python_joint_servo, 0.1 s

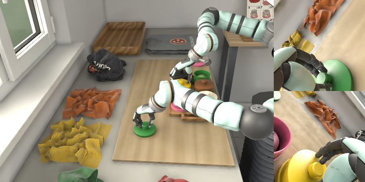R joints 111 50 -78 113 94 -101 122, 546 -41 95, 0 0 -100, 100 0 0, 48, tips 13 10 104, 20 73 105, 6 69 105. L joints 94 62 -73 85 87 -64 56, 689 201 38, 0 0 -100, -98 22 0, 18, tips 13 -25 104, 20 -54 105, 5 -55 105. Torso joints 119. Base. Camera 603 987 690, 12 -84 -53, -99 -11 -5
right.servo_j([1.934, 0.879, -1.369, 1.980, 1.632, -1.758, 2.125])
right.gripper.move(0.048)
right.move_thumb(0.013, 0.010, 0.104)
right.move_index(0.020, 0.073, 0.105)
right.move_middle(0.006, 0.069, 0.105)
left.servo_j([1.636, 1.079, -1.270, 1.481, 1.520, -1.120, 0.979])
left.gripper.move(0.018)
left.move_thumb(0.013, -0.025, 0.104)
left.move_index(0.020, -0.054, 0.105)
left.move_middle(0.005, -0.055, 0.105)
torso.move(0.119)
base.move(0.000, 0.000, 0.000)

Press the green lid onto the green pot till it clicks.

right.servo_j([1.917, 0.871, -1.382, 1.986, 1.605, -1.754, 2.137])
right.gripper.move(0.033)
right.move_thumb(0.012, 0.014, 0.104)
right.move_index(0.020, 0.068, 0.105)
right.move_middle(0.006, 0.065, 0.105)
left.servo_j([1.637, 1.077, -1.270, 1.476, 1.524, -1.122, 0.974])
left.gripper.move(0.003)
left.move_thumb(0.014, -0.033, 0.102)
left.move_index(0.019, -0.050, 0.105)
left.move_middle(0.005, -0.051, 0.104)
torso.move(0.118)
